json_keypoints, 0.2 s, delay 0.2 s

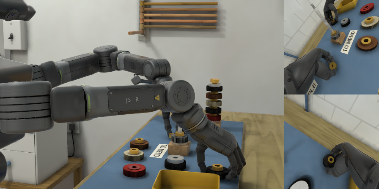R 712 -29 902, -4 27 -96, 99 14 0, 47, tips 14 16 124, 21 78 125, 4 78 125, -12 72 122, -27 74 109. L 554 245 897, 0 0 -100, -81 59 0, 21, tips 14 -29 124, 23 -65 125, 6 -65 125, -10 -43 56, -22 -42 51. Camera 766 -897 1233, -26 95 -18, 96 27 1
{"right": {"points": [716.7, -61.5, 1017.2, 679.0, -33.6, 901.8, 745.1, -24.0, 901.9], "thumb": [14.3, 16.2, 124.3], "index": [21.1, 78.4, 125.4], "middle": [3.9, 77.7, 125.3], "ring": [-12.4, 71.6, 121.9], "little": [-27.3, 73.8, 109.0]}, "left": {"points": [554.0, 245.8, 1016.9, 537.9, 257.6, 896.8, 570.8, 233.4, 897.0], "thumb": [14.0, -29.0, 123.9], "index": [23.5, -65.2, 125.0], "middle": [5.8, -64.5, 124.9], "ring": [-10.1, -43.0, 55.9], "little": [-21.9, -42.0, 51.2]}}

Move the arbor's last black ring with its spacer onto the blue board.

{"right": {"points": [717.3, -61.1, 1017.3, 678.9, -33.2, 901.9, 746.2, -23.5, 901.9], "thumb": [14.3, 14.8, 124.4], "index": [21.1, 79.5, 125.5], "middle": [3.9, 78.9, 125.4], "ring": [-12.4, 71.6, 122.0], "little": [-27.3, 74.5, 108.9]}, "left": {"points": [554.1, 245.7, 1015.4, 544.0, 253.2, 895.4, 564.6, 238.1, 895.4], "thumb": [16.2, -44.6, 119.2], "index": [22.0, -53.7, 121.3], "middle": [5.8, -61.1, 123.9], "ring": [-10.2, -43.2, 55.7], "little": [-21.3, -41.3, 51.4]}}
